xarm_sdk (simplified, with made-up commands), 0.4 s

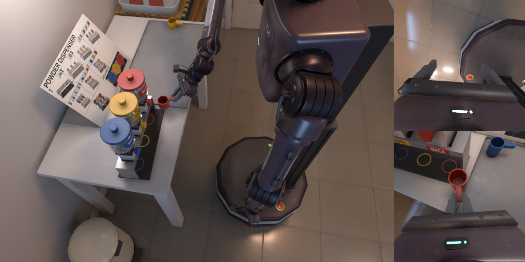R 435 -154 827, 63 16 -76, 25 -97 0, 13. L 116 274 472, 0 0 -100, 0 -100 0, 110. Base. Camera 294 584 1807, 4 -50 -87, -100 1 -6
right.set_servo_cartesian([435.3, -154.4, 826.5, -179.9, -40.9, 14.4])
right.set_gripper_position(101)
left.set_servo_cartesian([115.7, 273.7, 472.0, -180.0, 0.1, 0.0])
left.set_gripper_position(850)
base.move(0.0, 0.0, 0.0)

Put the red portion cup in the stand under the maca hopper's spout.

right.set_servo_cartesian([440.3, -92.4, 821.3, -180.3, -41.1, -1.4])
right.set_gripper_position(3)
left.set_servo_cartesian([115.8, 273.9, 472.0, -180.0, 0.1, 0.0])
base.move(0.1, -0.1, 0.0)
